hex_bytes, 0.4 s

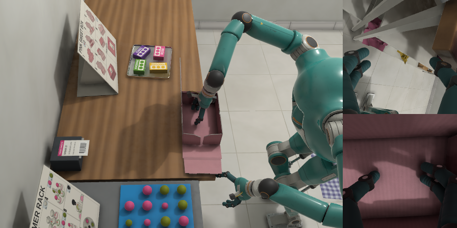R 151 1273 1153, -25 97 3, -1 -4 100, 68, tips 0 -43 145, 12 42 147, -12 42 146. L 252 1353 821, -57 72 41, -32 -65 69, 100, tips 0 59 146, 12 -58 147, -12 -58 146. Base. Camera 2094, 2 74 67, 100 -3 0

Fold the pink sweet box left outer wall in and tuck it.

8008008008008008006978008008008008008008008008008B9A596307F567A89934C800800800800800800800800800800800800
